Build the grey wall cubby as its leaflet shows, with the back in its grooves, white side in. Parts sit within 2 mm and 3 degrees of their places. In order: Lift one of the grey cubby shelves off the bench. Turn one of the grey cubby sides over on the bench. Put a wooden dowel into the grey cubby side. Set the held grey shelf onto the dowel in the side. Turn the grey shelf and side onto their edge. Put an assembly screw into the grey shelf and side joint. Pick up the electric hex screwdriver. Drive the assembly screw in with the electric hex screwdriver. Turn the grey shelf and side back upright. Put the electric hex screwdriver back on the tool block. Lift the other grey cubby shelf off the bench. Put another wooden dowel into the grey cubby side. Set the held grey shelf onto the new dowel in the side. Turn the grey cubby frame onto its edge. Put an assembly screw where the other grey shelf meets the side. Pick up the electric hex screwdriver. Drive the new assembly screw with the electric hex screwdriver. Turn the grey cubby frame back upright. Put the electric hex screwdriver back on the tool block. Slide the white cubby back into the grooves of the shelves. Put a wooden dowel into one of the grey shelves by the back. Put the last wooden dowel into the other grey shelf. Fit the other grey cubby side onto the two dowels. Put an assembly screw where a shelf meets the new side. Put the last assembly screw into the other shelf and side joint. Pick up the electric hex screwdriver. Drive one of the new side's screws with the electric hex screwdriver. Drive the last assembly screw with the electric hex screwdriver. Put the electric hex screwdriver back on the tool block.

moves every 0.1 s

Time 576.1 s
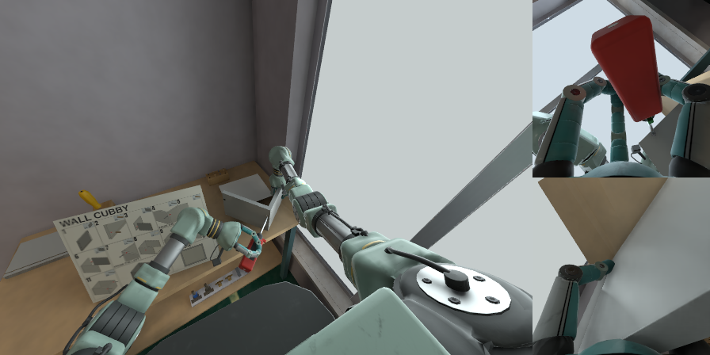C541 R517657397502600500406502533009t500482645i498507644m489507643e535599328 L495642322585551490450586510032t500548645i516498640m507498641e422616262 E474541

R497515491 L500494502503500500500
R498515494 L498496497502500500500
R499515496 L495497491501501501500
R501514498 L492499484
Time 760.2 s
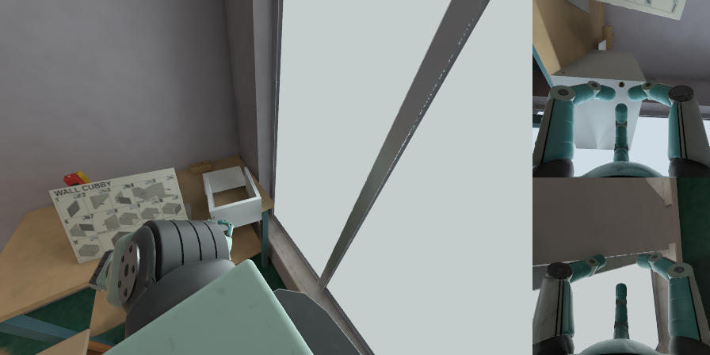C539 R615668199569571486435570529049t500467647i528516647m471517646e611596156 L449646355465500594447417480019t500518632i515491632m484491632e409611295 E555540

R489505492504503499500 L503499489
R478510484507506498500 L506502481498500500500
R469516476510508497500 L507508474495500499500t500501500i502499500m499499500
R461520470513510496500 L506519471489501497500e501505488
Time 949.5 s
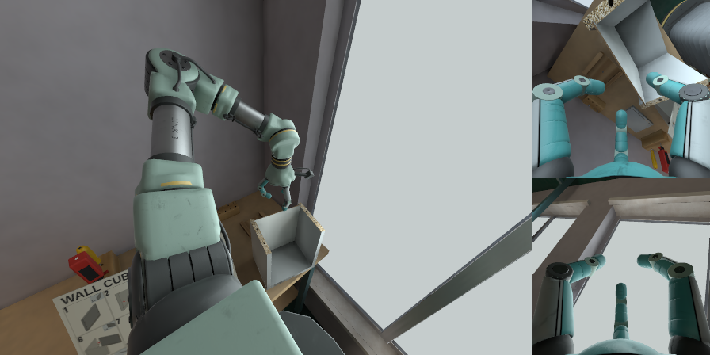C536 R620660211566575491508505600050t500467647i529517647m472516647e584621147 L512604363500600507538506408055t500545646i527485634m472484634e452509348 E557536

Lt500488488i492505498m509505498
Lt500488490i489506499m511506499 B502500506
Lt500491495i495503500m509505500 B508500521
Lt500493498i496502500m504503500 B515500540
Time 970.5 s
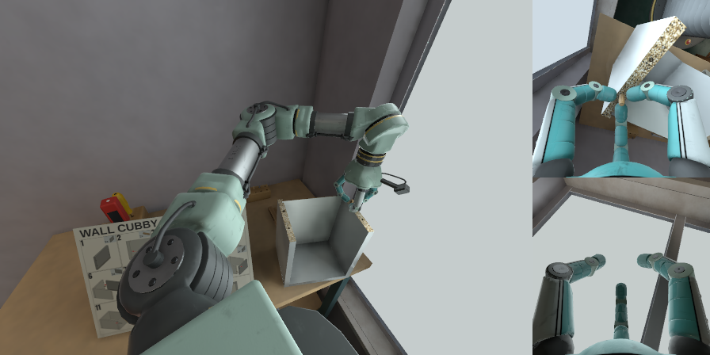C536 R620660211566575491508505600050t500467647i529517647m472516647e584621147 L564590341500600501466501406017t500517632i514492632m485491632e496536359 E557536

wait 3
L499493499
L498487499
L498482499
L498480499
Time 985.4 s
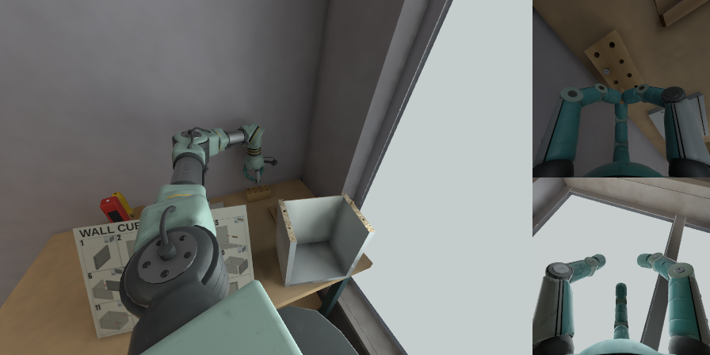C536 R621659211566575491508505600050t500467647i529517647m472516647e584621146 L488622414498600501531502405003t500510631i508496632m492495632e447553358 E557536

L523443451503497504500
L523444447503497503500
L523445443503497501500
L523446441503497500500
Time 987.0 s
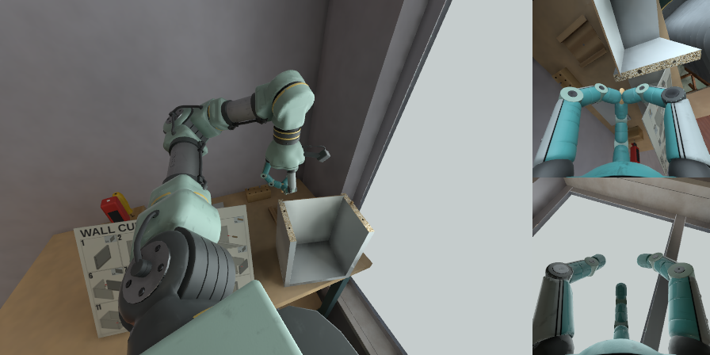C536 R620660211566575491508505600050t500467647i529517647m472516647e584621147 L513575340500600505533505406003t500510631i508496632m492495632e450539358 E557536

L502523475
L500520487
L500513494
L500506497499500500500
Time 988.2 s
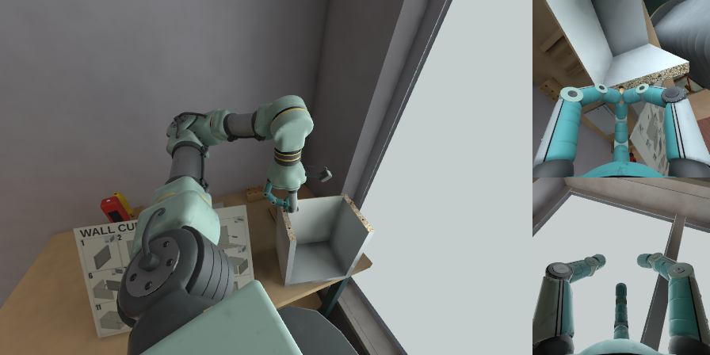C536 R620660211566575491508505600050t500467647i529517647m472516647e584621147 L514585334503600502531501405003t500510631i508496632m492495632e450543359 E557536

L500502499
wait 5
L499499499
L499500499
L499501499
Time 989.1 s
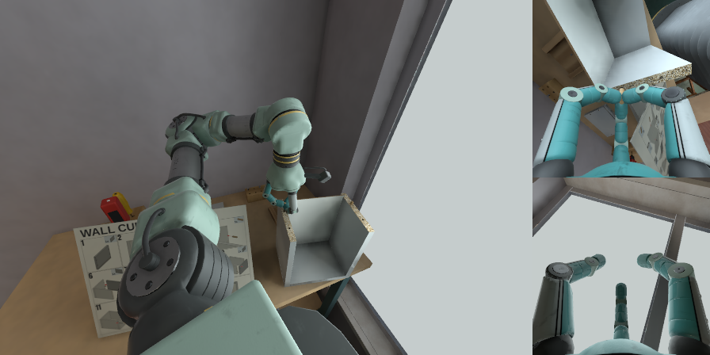C536 R620660211566575491508505600050t500467647i529517647m472516647e584621147 L514585334504600503531502405003t500510631i508496632m492495632e449543358 E557536

L499502499
L499503499
L499504499
L499504499
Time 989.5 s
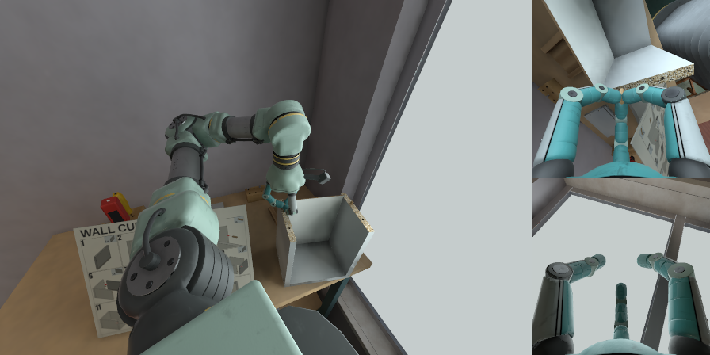C536 R620660211566575491508505600050t500467647i529517647m472516647e584621147 L514586334504600503531502405003t500510631i508496632m492495632e449544358 E557536

L499503499m509507492
hold
hold
hold
L499503499t500487491i483510485m517511484
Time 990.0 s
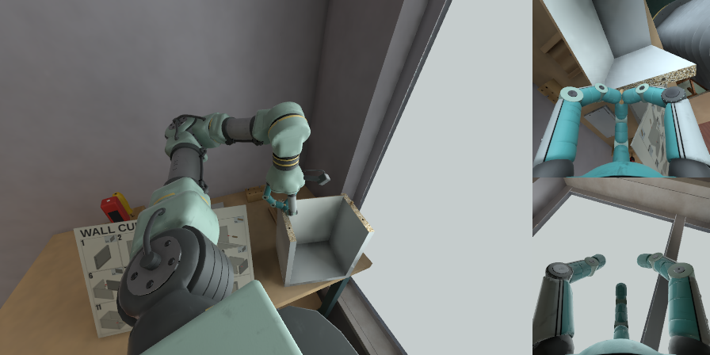C536 R620660211566575491508505600050t500467647i529517647m472516647e584621147 L514587334504600503531502405003t500510631i508496632m492496632e448544358 E557536

L499506499t500479482i474515471m526516470
L499510499t500476477i470517462m529518462
L499513499
L499516499
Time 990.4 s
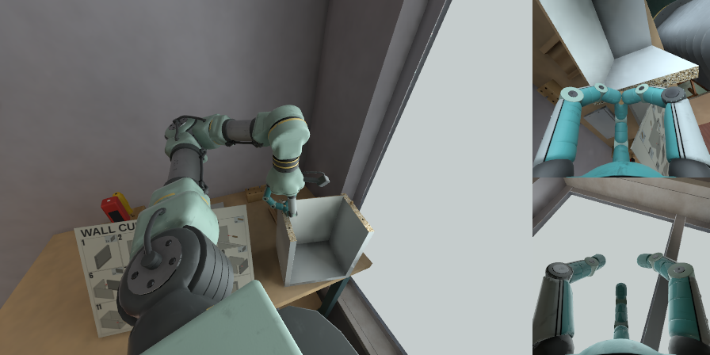C536 R621660212566575491508505600050t500467647i529517647m472516647e584622147 L514589334504600503531502405003t500509631i508496631m492495631e448545359 E557536

L499518499
L499517499i470517462m530518462
hold
L499509499
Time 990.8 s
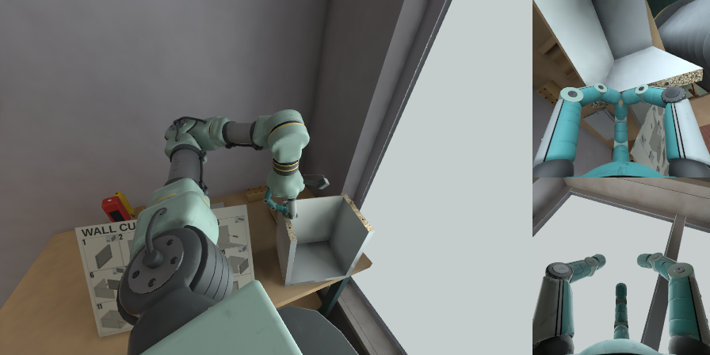C536 R621660212566575491508505600050t500467647i529517647m472516647e585622148 L514590335505600504531502405003t500509630i508495631m492495631e448545359 E557536

L499504500
L499501500
L499499499
L499499499
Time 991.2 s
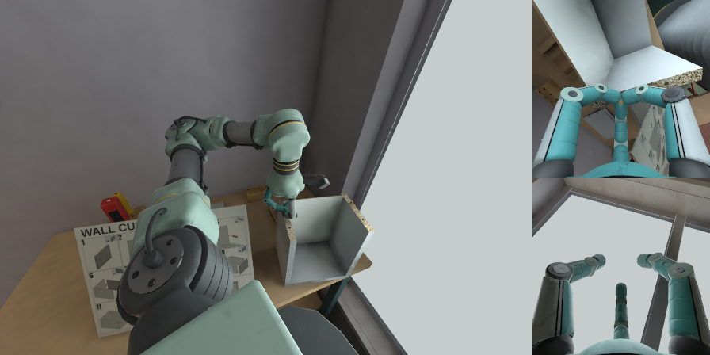C536 R621660212566575491508505600050t500467647i529517647m472516647e584621147 L514590334504600503531502405002t500509631i508495632m492495631e448545359 E557536

L499499499
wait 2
Lt500481483i475515472m525515472
Lt500493495i489506492m510506492
Lt500501500i500500501m500500501
Lt500502500i501499500m498499500
Lt500504500i503498500m497498500
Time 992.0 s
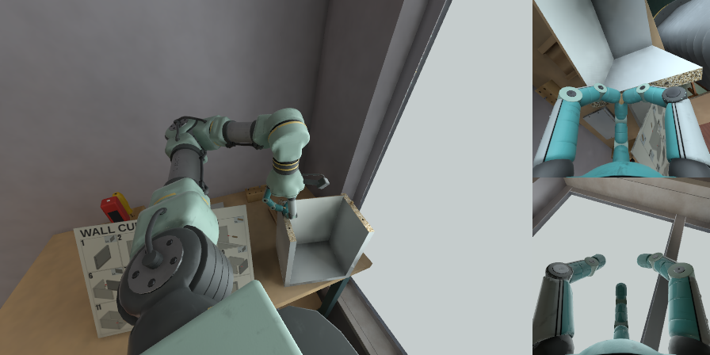C536 R620660211566575491508505600050t500467647i529517647m472516647e584621147 L514590334504600503531502405006t500511631i509495633m491494632e448545358 E557536

Lt500504500i504498500m496498500
L499499499t500506501i506497500m495497500
Lt500504501
Li503498500
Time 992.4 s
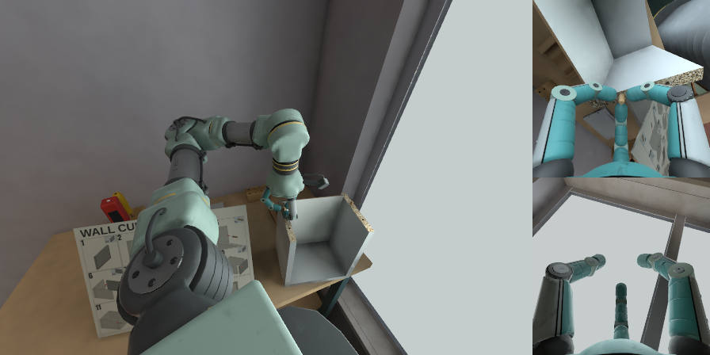C536 R620660211566575491508505600050t500467647i529517647m472516647e584621147 L514590334504600503531502405016t500516632i514492632m487492632e448545358 E557536

hold
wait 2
L500496499
L500492499
L500487498
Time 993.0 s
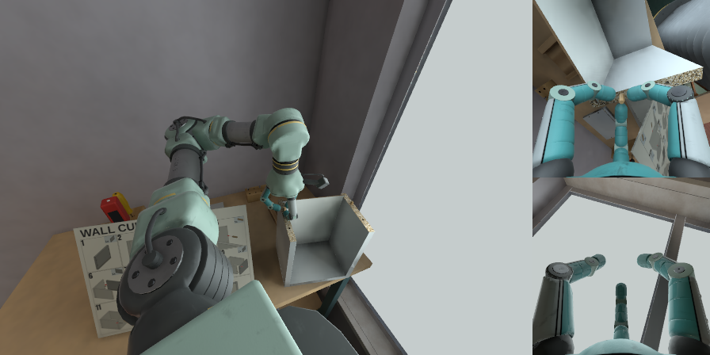C536 R620660211566575491508505600050t500467647i529517647m472516647e584621147 L514590334504600503531502405018t500517632i515491632m486491632e448545358 E557536

L500483498
L499483498
L500485498
L499489498
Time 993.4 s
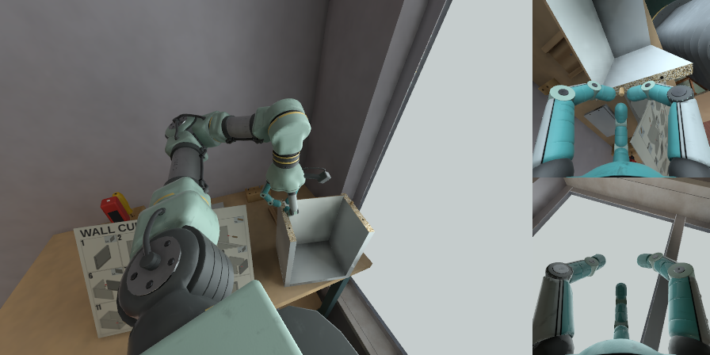C536 R620660211566575491508505600050t500467647i529517647m472516647e584621147 L514585334504600503531502405018t500517632i515491632m486491632e449543358 E557536

hold
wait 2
L500499499
hold
hold
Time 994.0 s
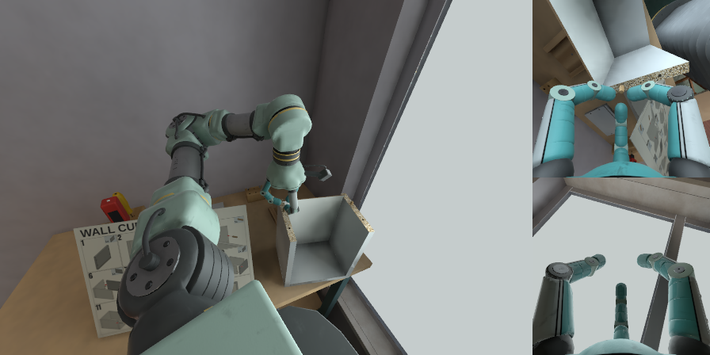C536 R620660211566575491508505600050t500467647i529517647m472516647e584621147 L514584334504600503531502405018t500517632i515491632m486491632e449543359 E557536

hold
hold
L499499499
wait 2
Lt500495500i496502500m504502500
hold
Li496502500
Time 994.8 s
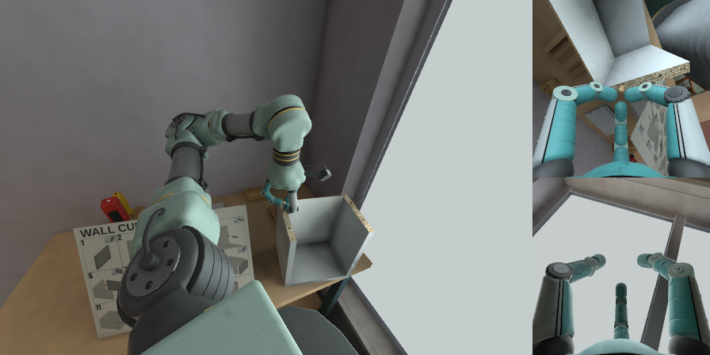C536 R620660211566575491508505600050t500467647i529517647m472516647e584621147 L514584334504600503531502405011t500513632i512493632m488493632e449543359 E557536

Lt500496500i496503500m504503500
Lt500496500i496503500
Lt500496500i496502500m504502500
L500499499t500496500i496502500m504502500
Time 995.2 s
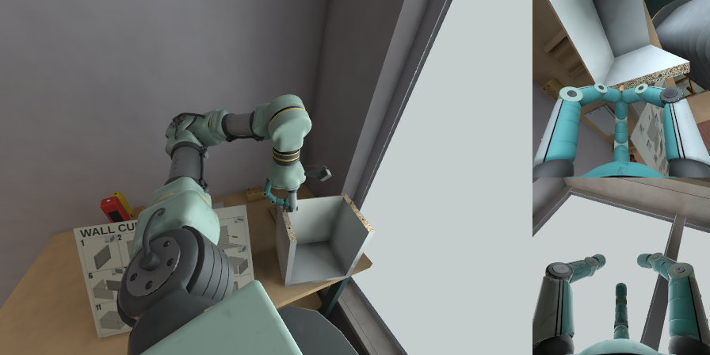C536 R620660211566575491508505600050t500467647i529517647m472516647e584621147 L514584334504600503531502405002t500509632i508495633m492495632e449543359 E557536

Lt500496500i496502500m504502500
Lt500496500i496502500m504503500
Lt500498498i496502497m503502497
Lt500497498i496503497m504503497
Li495503497
Lt500496498i495503497
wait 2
L499501498
L499504498
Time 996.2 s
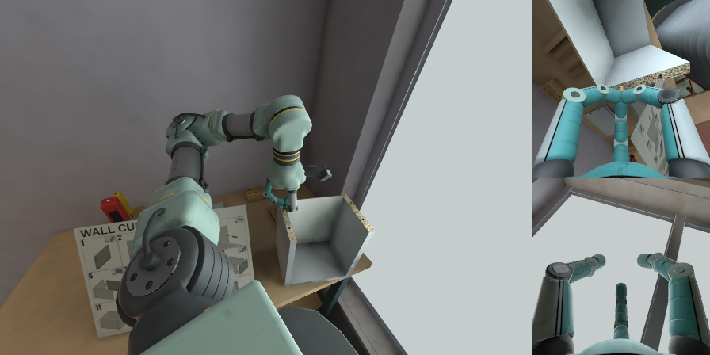C536 R620660211566575491508505600050t500467647i529517647m472516647e584621147 L514584334504600503531502405000t500507633i506496634m493496633e449543359 E557536

L499509498
L499512498
L499514499
L499515499
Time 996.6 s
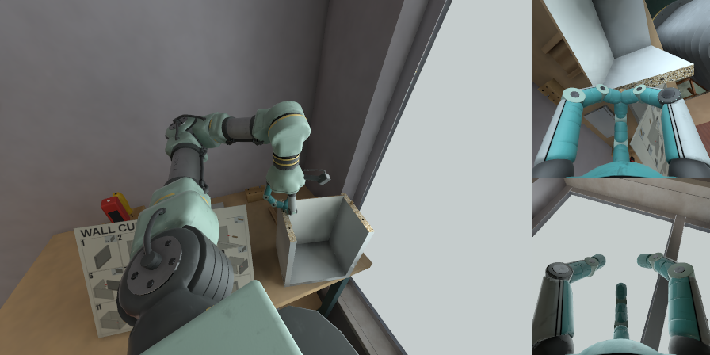C536 R620660211566575491508505600050t500467647i529517647m472516647e584622147 L514587334505600504531502405000t500506632i506496633m493495632e449544359 E557536

L499519499t500487491i483510486m517511486
L499523499t500479482i473516470m527516470
L499524499t500475476i469518460m532519460
L499523499t500476477m531519461
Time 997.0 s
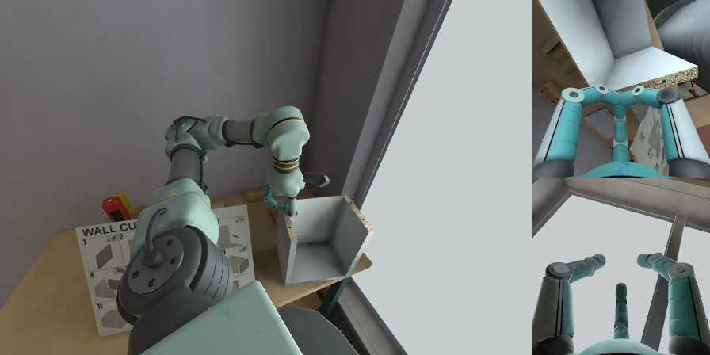C536 R621660212566575491508505600050t500467647i529517647m472516647e585622148 L515589335505600504531502405000t500504630i506495630m495495630e449545360 E557536

L499521500i469519462m530519462
L499519500
L500500502500500500500t500477478m530519463
Lt500478481i470518467m528518467
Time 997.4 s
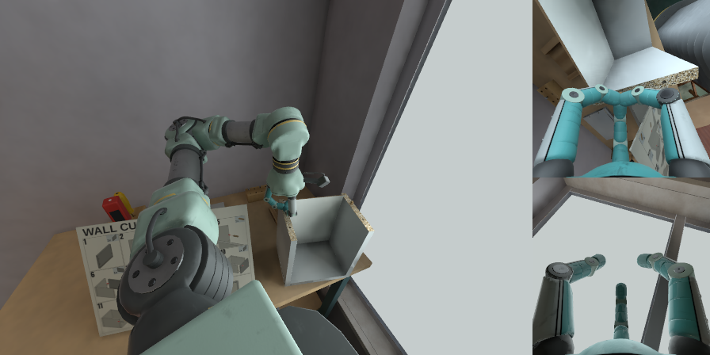C536 R621660212566575491508505600050t500467647i529517647m472516647e585621148 L514589335505600504531502405000t500504630i506496631m495495630e449545359 E557536

Lt500479482i472518469m527518469
Lt500478480i471517466m528517467
L500502500i471517465m528517465
Lt500477478i471517464
L500501500i471517463m528517464
L499500499t500478477i471516462m528517463
L499499499m528516462
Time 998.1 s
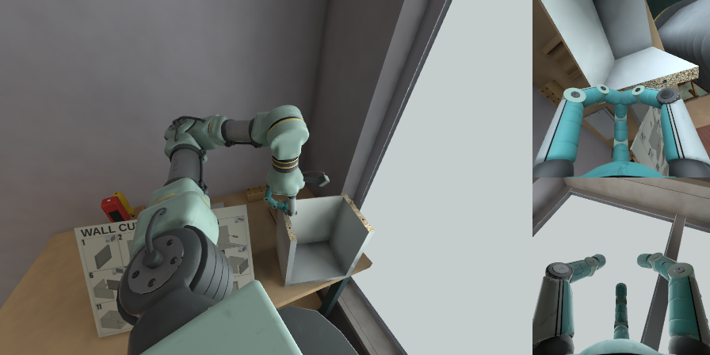C536 R621660212566575491508505600050t500467647i529517647m472516647e584621147 L514588334506600504531502405000t500505631i506497632m495496631e448545359 E557536

L499498499t500478476i471516460m528516461
L499497499t500477476i470516460m529516460
L498493499t500477475i470517459
L498487498m529517459
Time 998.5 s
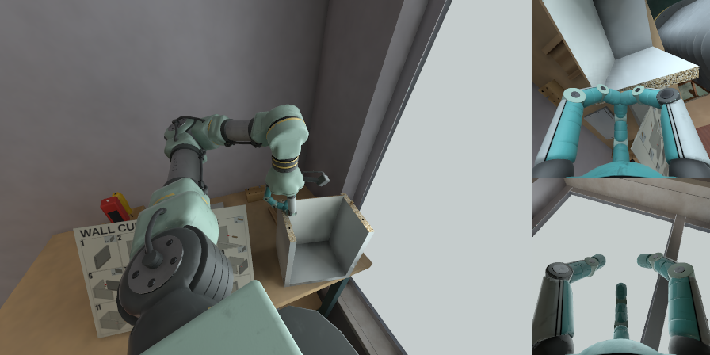C536 R620660211566575491508505600050t500467647i529517647m472516647e584621147 L514588334506600504531502405000t500505631i506496632m495496631e448545358 E557536

L499481498t500476475
L499479498
L500483499
Li469518459m530518459
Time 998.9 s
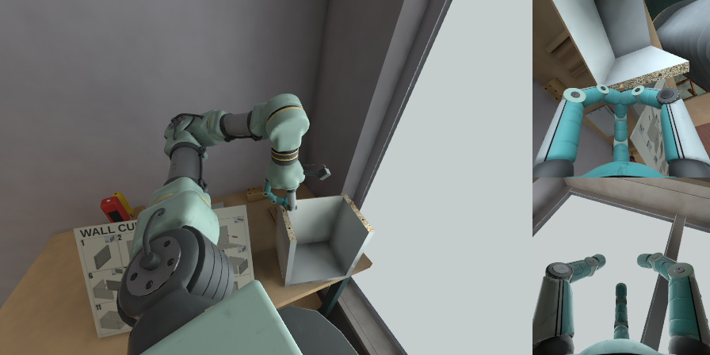C536 R620660211566575491508505600050t500467647i529517647m472516647e584621147 L514583334506600504531502405000t500505631i506496632m495496631e449543358 E557536

L500495499
Lt500477476i470517461m529517461
Lt500480480i473515467m526515467
Lt500484484i476513473m523513474
Lt500487487i480510479m519510479
R500496499e501496501 L499496499t500491491i484507485m515507485e501496500
R500490499e501490501 L499489499t500495494i489504490m510504490e501490500
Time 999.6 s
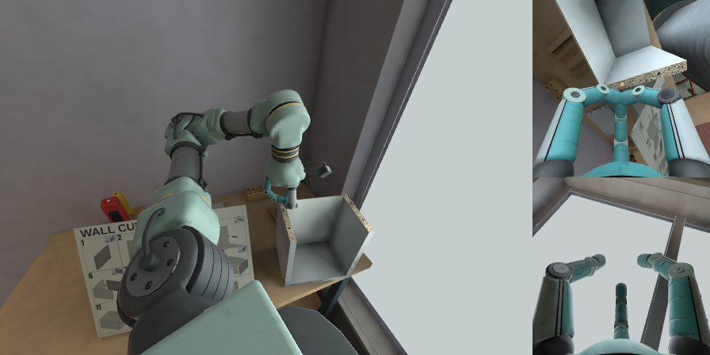C536 R620660211566575491508505600050t500467647i529517647m472516647e584621147 L514582334506600504531502405000t500505631i506497631m495496631e449543358 E557536

R500481499e501481501 L499480499t500499498i494501496m505501496e501481500
R499471499e500475501 L499471498t500502501i499498500m500498500e502474500
R499464499e500472502 L500464498t500502501i500499500m500499500e503468501
R499464499e500471502 L500464498e503468501
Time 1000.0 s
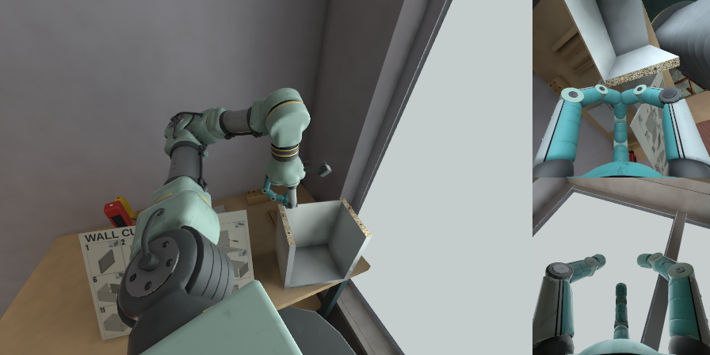C536 R621659211566575491508505600050t500467647i529517647m472516647e584621147 L514581334506600504531502405000t500508631i507495632m493495632e449542358 E557536

R499466499e500471502 L500466499m501500499e502469500
R500470499e500470501 L499470499t500494495i491504492m508504493e501471500
R500469499e500469501 L499469499t500500501i500499501m499499501e501470500
R500469499e501468501 L499468499m499499502e501469500
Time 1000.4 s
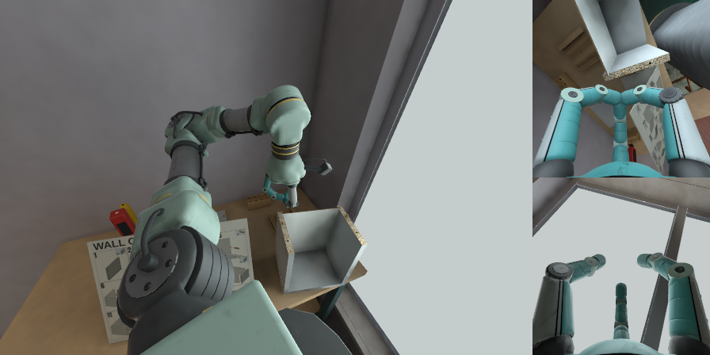C536 R620658211566575491508505600050t500467647i529517647m472516647e584622147 L514580334506600504531502405000t500507630i506495631m494495631e449542358 E557536

R500469499e501468501 L499469499t500501502e501469500
R499469499e501469501 L500469499t500499501e501469500
R500470499e501469501 L500470498t500498500i499500500m501500500e501470500
R499471499e501469501 L500471498t500498500i498501500m502501500e501470500
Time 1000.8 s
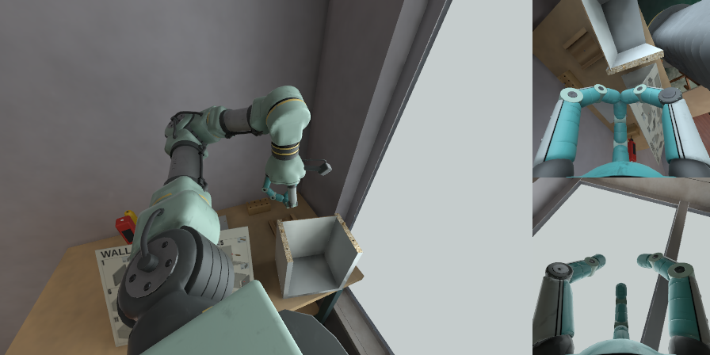C536 R620658211566575491508505600050t500467647i529517647m472516647e584621147 L514580334506600504531502405002t500508633i507494633m492494633e449541358 E557536

R500475499e502469500 L500475498t500491492i487507487m513507487e500472500
R499483499e502475500 L499482499t500481482i476514471m524514471e500479500
Re501485500 L499490499t500479478i473515463m526515464
R499496499 Lt500483484i477512473m522513474
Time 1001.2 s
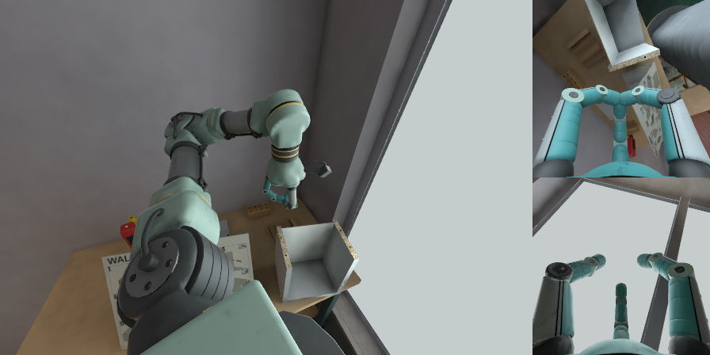C536 R620660211566575491508505600050t500467647i529517647m472516647e584621147 L514582334506600504531502405000t500504630i506495631m495495630e449543358 E557536

Lt500487488i481510480m518510480
Lt500491492i485507486m514508486
Lt500494495i490505491m510505491
Lt500498498i495502496m505502496
Lt500503501i500498500m499499500
Lt500504501i501498500m498499500 B497501505
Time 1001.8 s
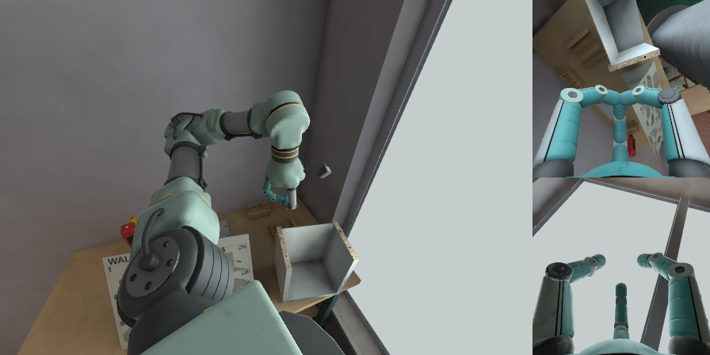C536 R620660211566575491508505600050t500467647i529517647m472516647e584621147 L514582334506600504531502405000t500506630i506494631m494494630e449543358 E557536

Lt500503501m498499500 B488504518
Lt500496497i494502495m505503495 B476508537
Lt500485488i482510481m518510482 B464511554
Lt500477478i474514465m526515466 B457513564
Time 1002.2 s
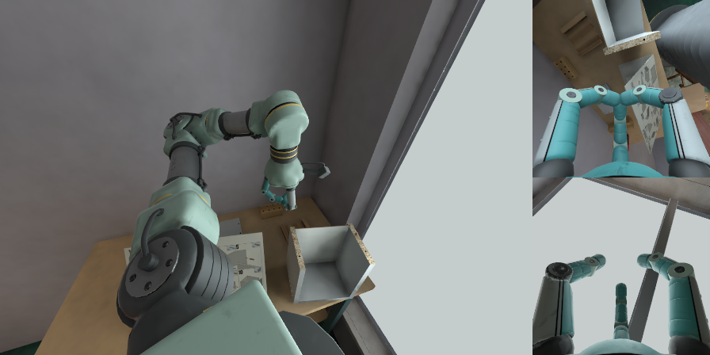C536 R619661211565575491508505600050t500467647i529517647m472516647e580621147 L512582334505600504531502405000t500507630i506494630m493494629e439543356 E557536

B454514567
Lt500483484i477512473m522512474 B458513562
Lt500487488i481510479m519510480 B467511550
Lt500490491i484508484m516508485 B479507532
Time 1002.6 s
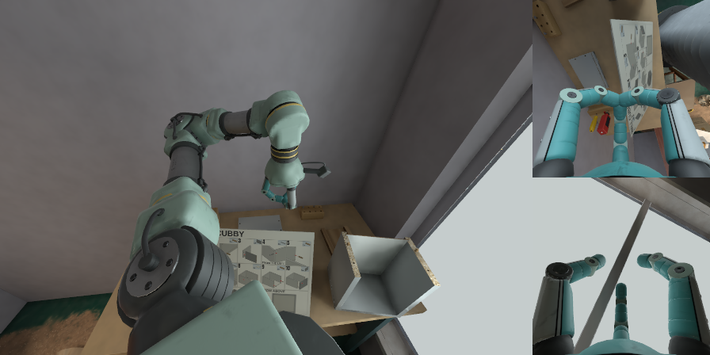C536 R622659211566574491508505600050t500467647i529517647m472516647e587621146 L515582334507600504531502405000t500504629i506494629m494494629e452543358 E557536

Lt500494494i489505490m511505490
Lt500498498i493502495m507503495
Lt500502500i498499499m502499499
Lt500505502i502497502m498497502
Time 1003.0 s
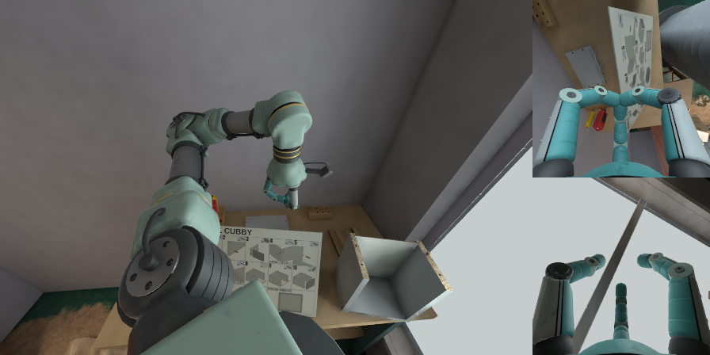C536 R621660211565575491508505600050t500467647i529517647m472516647e584621147 L514582334505600504531502405000t500505629i506494629m493494629e449543359 E557536

hold
Lt500499500i499500499m501500500
Lt500487491i484510485m516509486
Lt500478480i474516468m526516469
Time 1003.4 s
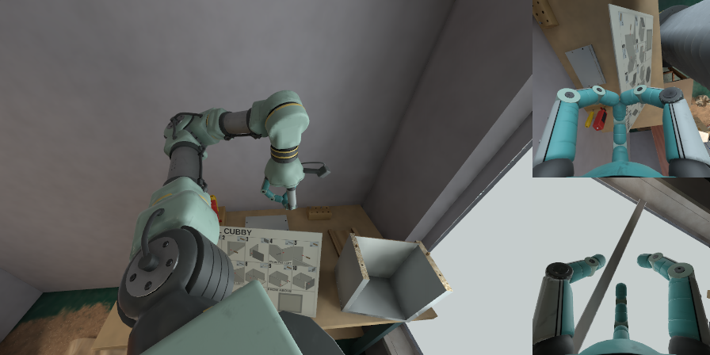C536 R620660211566575491508505600050t500467647i529517647m472516647e585622146 L514582334506600504531502405000t500505629i506493629m493493629e449543358 E557536

Lt500479479i473516465m526516466
Lt500483484i476513472m523513473
Lt500487488i480511478m520511479
Lt500490491i483509484m517509484
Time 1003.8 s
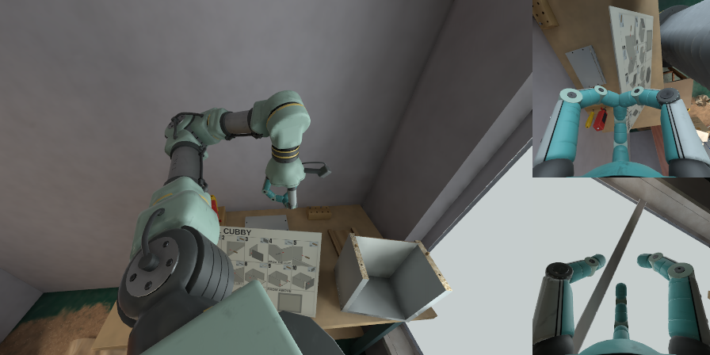C536 R620660211566575491508505600050t500467647i529517647m472516647e584621147 L514582334505600504531502405000t500503629i506494629m493494629e448543358 E557536

Lt500494494i487507489m513506489
Lt500498497i492504494m508503494
Lt500501500i496501498m504500498
Lt500520513i509493509m490492511
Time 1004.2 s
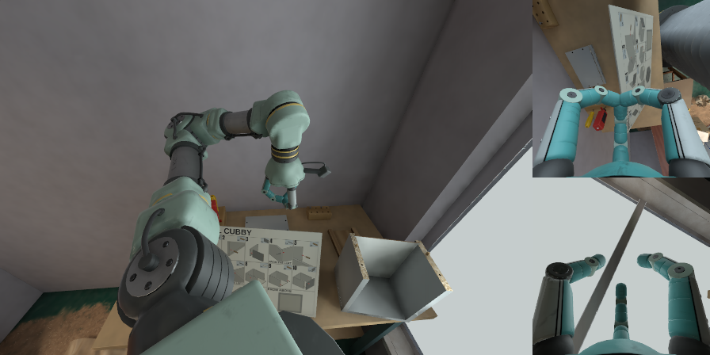C536 R620660211566575491508505600050t500467647i529517647m472516647e584621147 L514582334506600504531502405000t500505629i506494629m493495629e449543358 E557536

Lt500556519i544472521m455472521
Lt500587508i577454508m421453506
Lt500582490i580454489m424457491
Lt500550484i554471478m451473482
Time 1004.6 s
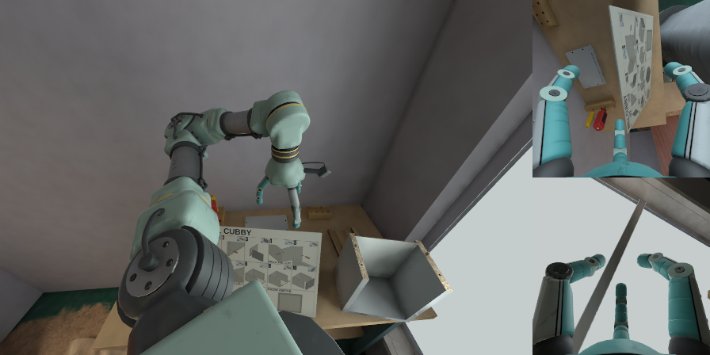C536 R620660211566575491508505600050t500467647i529517647m472516647e584621147 L514582334506600504531502405142t500585644i571454646m428455645e449543358 E557536

Lt500524485i524489482m476488482
Lt500511492i509497492m489495491
Lt500505495i505499496m494498495
Lt500502497i505498495
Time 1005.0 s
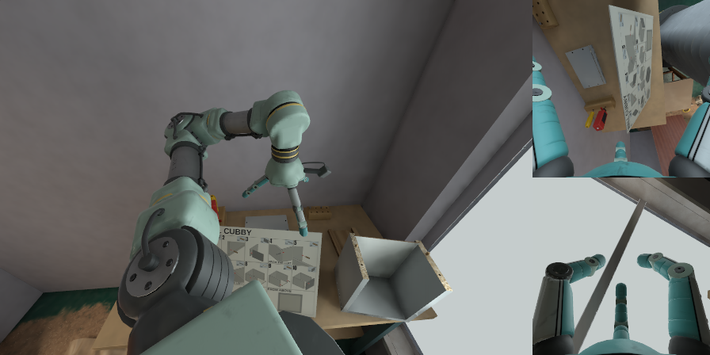C536 R620660211566575491508505600050t500467647i529517647m472516647e584621147 L514582334506600504531502405142t500610629i594444630m404443628e449543358 E557536

Li503499496
Li500501500
Lt500497501i497503503m503502503
L500498501501496500500i496503504m504503504
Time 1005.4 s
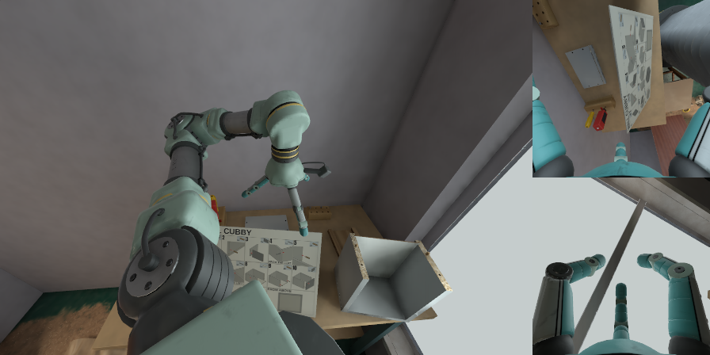C536 R620660211566575491508505600050t500467647i529517647m472516647e584621147 L514582334506600504531502405142t500609628i596444628m404443628e449543358 E557536

L500497503502492499500t500486509i482511515m518511514
L501496508505483498500t500496503i496503503m504503502
L502495513507474497500t500486508i482511512m517511511
L503494518508466495500t500502499i504498496m496498495
